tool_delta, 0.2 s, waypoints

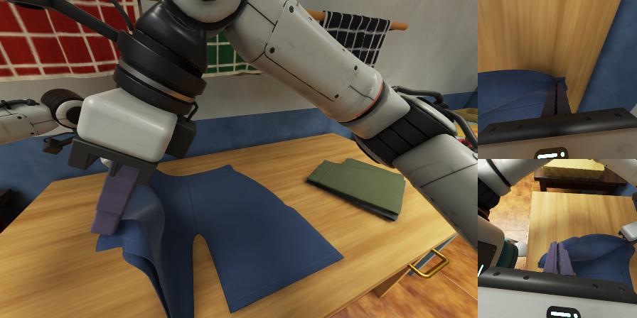R -162 164 134, -52 85 -13, -24 0 97, 4. L -321 299 433, 1 89 46, -61 -36 70, 2. Base. Head -8 30. Camera 1195, 0 50 87, 100 0 0

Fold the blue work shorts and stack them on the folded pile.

R493504479500501499498 L474497492490500502498 B500500500
